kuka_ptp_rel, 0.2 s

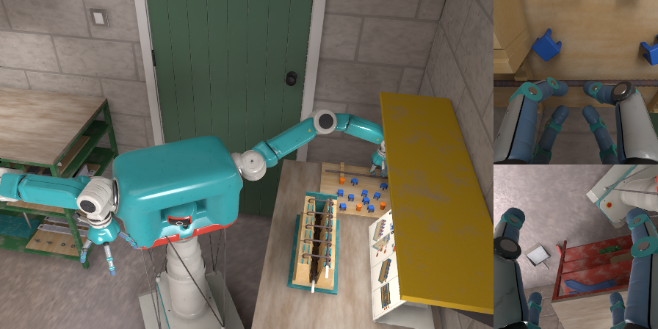R joints 152 84 -112 121 -46 91 147, 322 -269 289, 0 0 -100, 0 100 0, 126, tips 0 -73 123, 72 0 123, 0 72 123, -72 0 123. L joints 65 120 -115 55 -53 68 -139, 64 863 73, -21 13 -97, 21 -96 -17, 28, tips 0 21 123, 20 0 123, 0 -21 123, -20 0 123. Torso joints 313. Base. Camera 1246 -217 1287, -73 29 -62, 36 93 1

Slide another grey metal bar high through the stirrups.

R: PTP_REL {A1 0.03, A2 0.07, A3 0.01, A4 0.05, A5 0.00, A6 0.02, A7 0.02}
L: PTP_REL {A1 -0.56, A2 -2.30, A3 -5.15, A4 -1.14, A5 5.19, A6 -3.52, A7 -2.04}
L: GRIP(28.1)
